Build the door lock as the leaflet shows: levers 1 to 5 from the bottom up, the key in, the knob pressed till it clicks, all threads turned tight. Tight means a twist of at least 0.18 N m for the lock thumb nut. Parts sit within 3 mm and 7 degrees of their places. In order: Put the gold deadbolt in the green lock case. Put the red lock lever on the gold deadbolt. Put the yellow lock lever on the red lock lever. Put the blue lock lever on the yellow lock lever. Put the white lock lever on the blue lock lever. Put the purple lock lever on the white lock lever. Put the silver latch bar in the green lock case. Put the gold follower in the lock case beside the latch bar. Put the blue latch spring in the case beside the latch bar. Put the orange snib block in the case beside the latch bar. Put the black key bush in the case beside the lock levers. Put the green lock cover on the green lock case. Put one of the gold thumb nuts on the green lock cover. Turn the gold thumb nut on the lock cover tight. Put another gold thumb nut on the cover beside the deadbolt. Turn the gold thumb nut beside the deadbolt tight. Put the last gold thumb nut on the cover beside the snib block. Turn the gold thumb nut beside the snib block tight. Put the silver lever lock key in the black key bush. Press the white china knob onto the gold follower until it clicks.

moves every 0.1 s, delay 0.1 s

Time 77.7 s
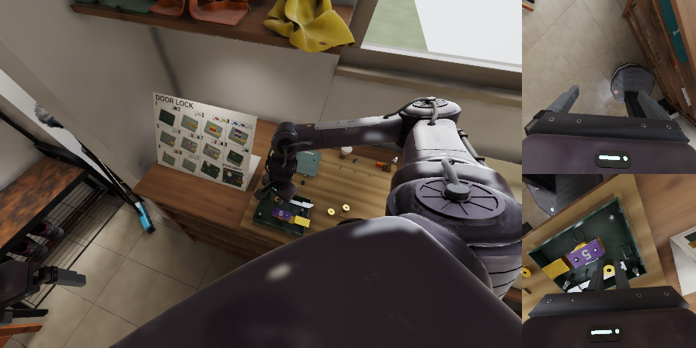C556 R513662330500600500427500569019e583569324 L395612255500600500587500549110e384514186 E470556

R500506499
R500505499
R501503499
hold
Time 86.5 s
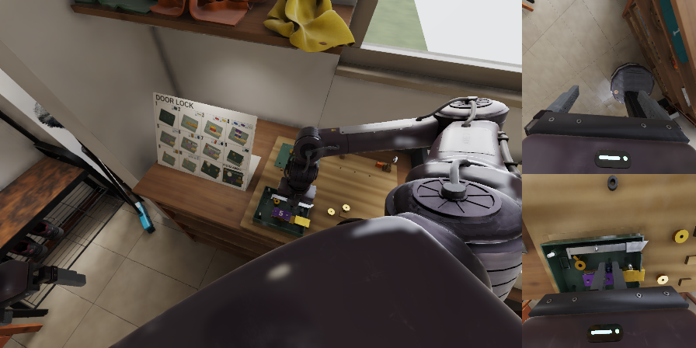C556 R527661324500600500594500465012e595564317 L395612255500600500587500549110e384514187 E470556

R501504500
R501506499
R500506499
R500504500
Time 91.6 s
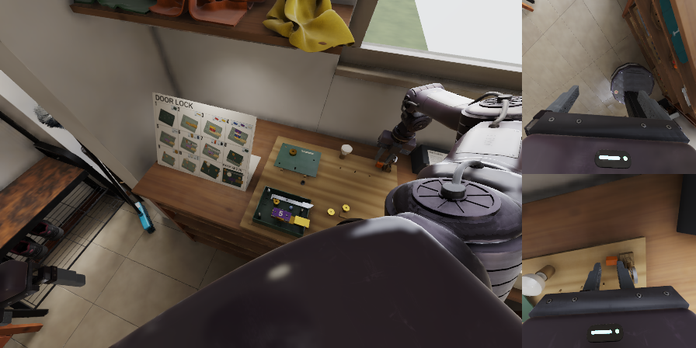C556 R625661374500600500589500455029e601559311 L395612255500600500587500549110e383514186 E470556

R500500499
hold
R500500498
R503502497500501500500
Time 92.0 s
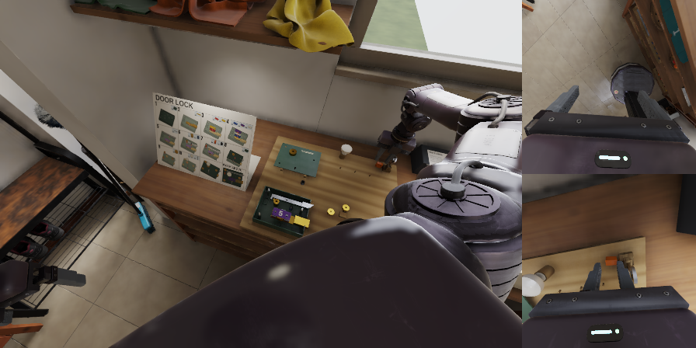C556 R625661374500600500589500455029e600559311 L395612255500600500587500549110e383514186 E470556

R504504497
R502505498
R500505499
R499506499
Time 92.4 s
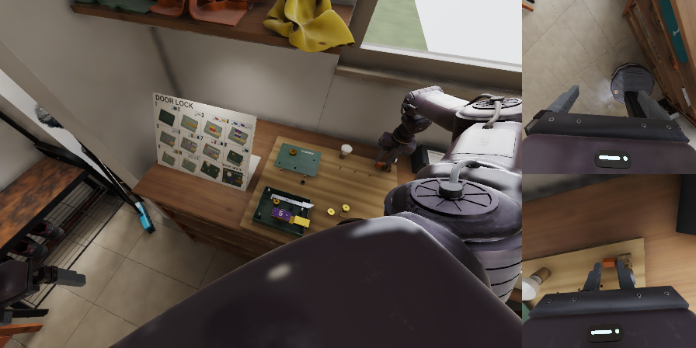C556 R626663374500600500589500454029e599561312 L395612255500600500587500549110e383514187 E470556

R499508499
R499510499
R499513499500500501500
R499515499
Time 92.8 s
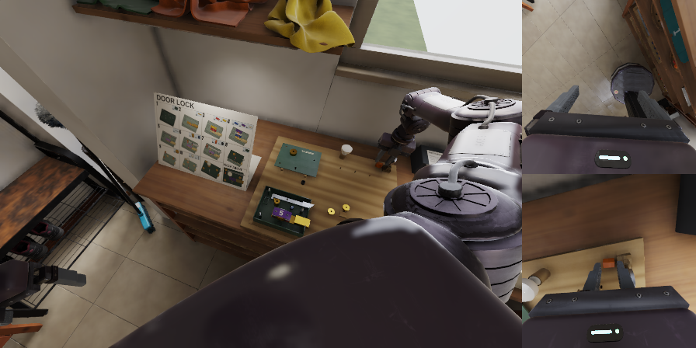C556 R628663374501600500589499454028e600562313 L395612255500600500587500549110e384514188 E470556

R499515499500500502484
hold
hold
hold
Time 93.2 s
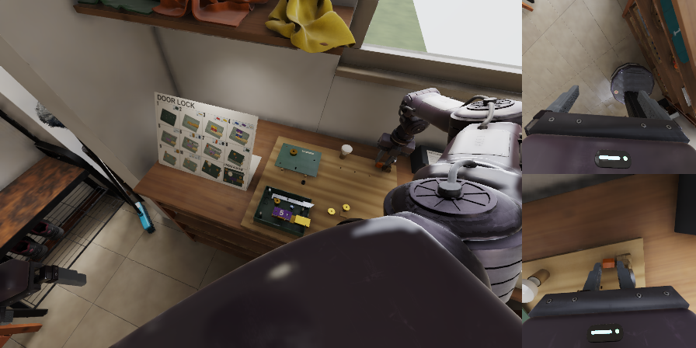C556 R628663375503600500589497454024e600562314 L395612255500600500587500549110e385514189 E470556

hold
hold
R491510501500500503500
R488500500500502503500
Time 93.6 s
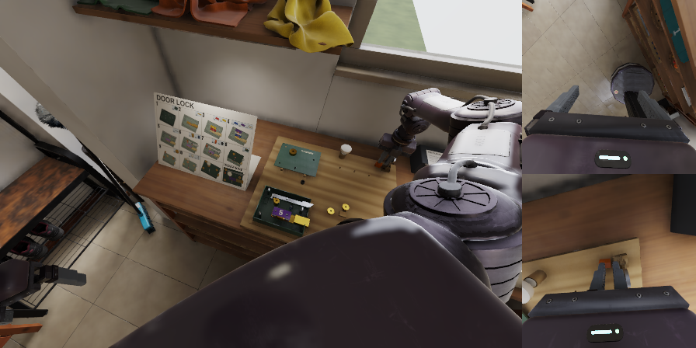C556 R629663374503600500588497454014e600561313 L395612255500600500587500549110e384514189 E470556

R476491496500506504500
R468479487500511502500
R457476481501513501500
R452483480501514501500
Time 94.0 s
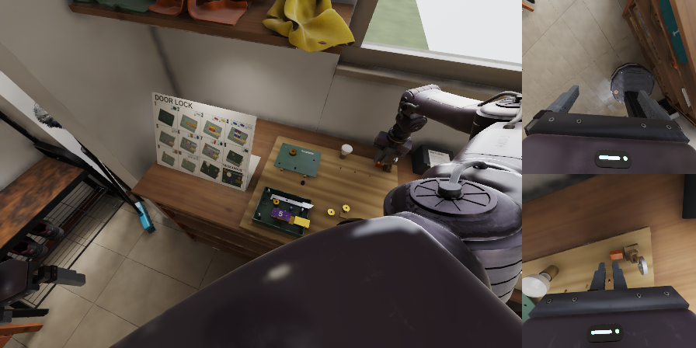C556 R616658370501600499583499444013e606553302 L395611254500600500587500549110e383514185 E470556

R450492481500515501500
R449499483500517501500
R450500483500518500500
R450500482500518500500
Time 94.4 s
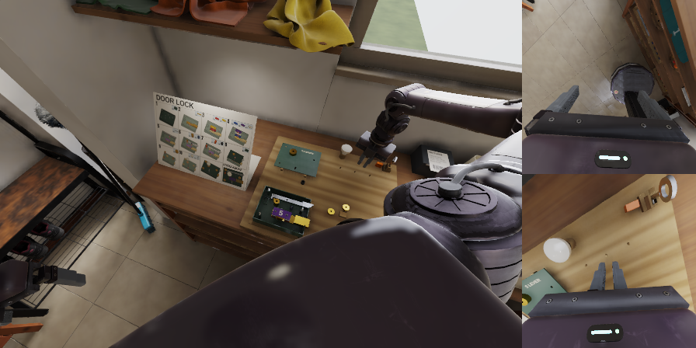C556 R594656363500600500567500425013e609550300 L395612255500600500587500549110e383514187 E470556

R449499481500519501500
R449499480500519501500
R450499481500519500500
R450500481499520500500
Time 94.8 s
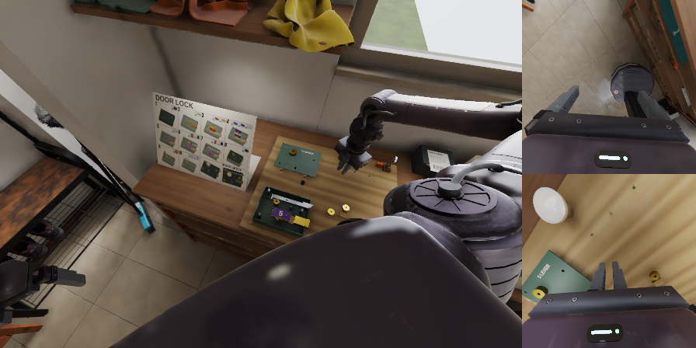C556 R572655356500600500543500410013e608552302 L395612255500600500587500549110e383514187 E470556

R450500482499520501500
R450500482500520501500
R451500481500519500500
R451499481500519500500e480514522
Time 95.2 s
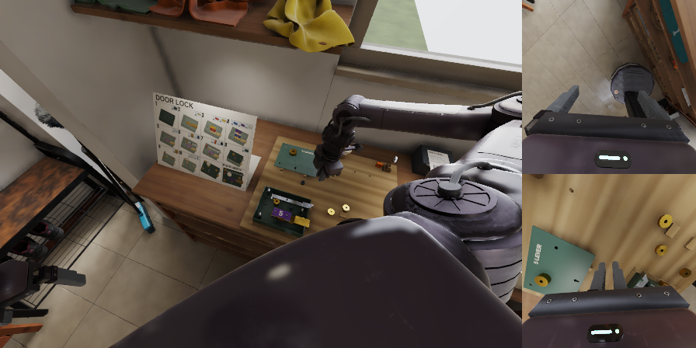C556 R550656348500600500514500401013e603557309 L395612255500600500587500549110e383514187 E470556

R450499482500518500500
R450499482500517500500
R450500481500517500500
R451500482500516500500e464513525
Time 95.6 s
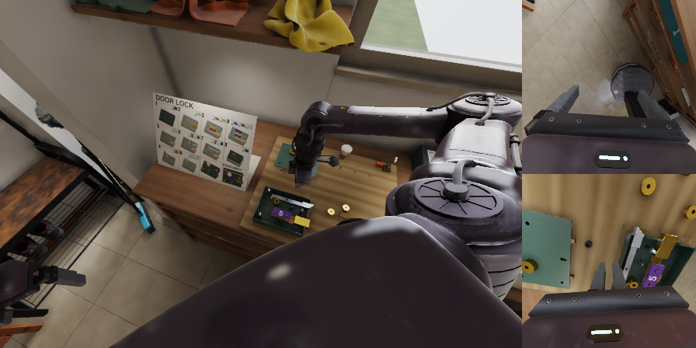C556 R527656341500600500487500401013e591565319 L395612255500600500587500549110e384514187 E470556

R451501482500514501500e459505526
R453504483500512500500e456502525
R465510486500509500500e463502518
R484516493500505500500e480504508
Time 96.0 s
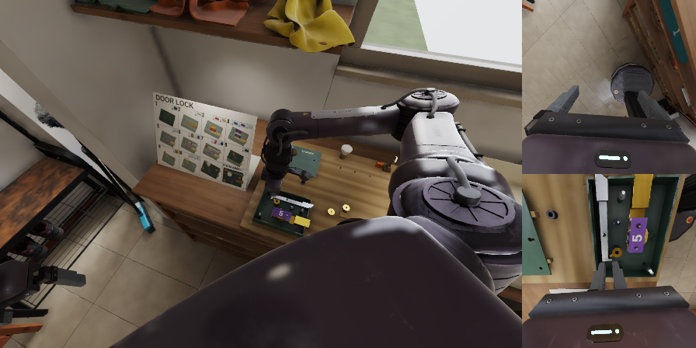C556 R506657334500600500468500405013e574566330 L395612255500600500587500549110e384514186 E470556

R497515498
R502507499
R502501499500500501500
hold
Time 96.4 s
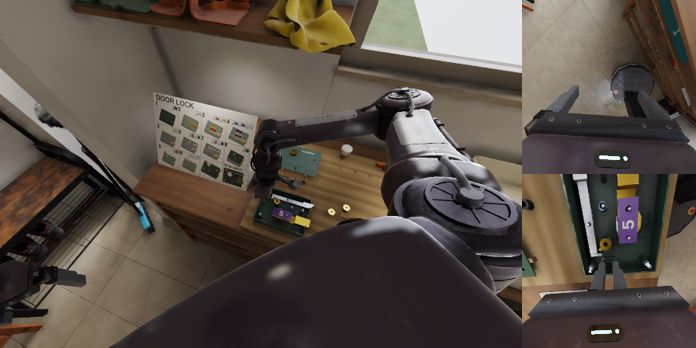C556 R504662333501600500465500406013e573568330 L395612254500600500587500549110e384514186 E470556

hold
R500491500
R504484501500500500514e503490501
R519485506e516486496
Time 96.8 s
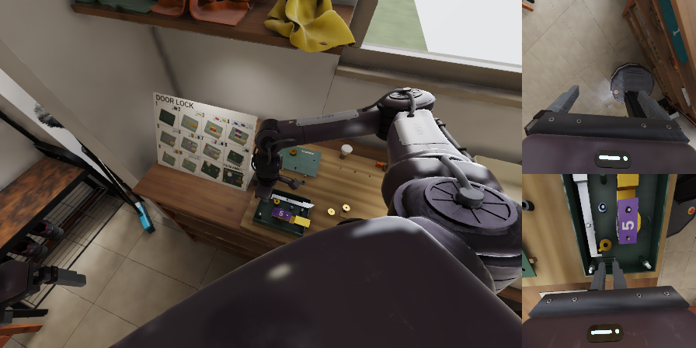C556 R504660333500600500465500406013e574566330 L395612255500600500587500549110e384514186 E470556

R535491511500501500500e528487489
R545496514
R550498517500501500500
R551500516500501500500
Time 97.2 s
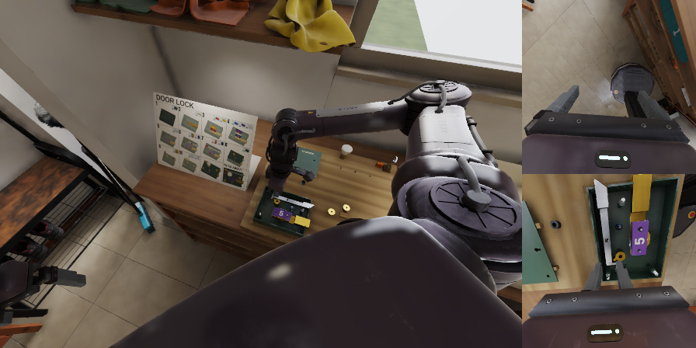C556 R520656338500600500464500407027e589560322 L395612254500600500587500549110e384514186 E470556

R550500516500502500500
R550499517
R549499517500501500500
R550500516500501500500
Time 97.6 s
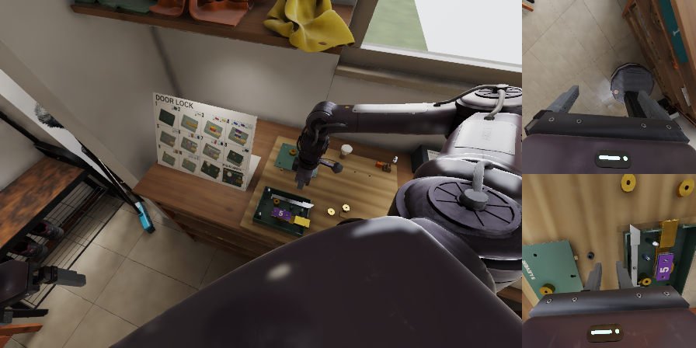C556 R542656346500600500462500408027e601556311 L395612255500600500587500549110e384514186 E470556

R550500516501502500500
R550499517
R550499517500502500500
R550499516
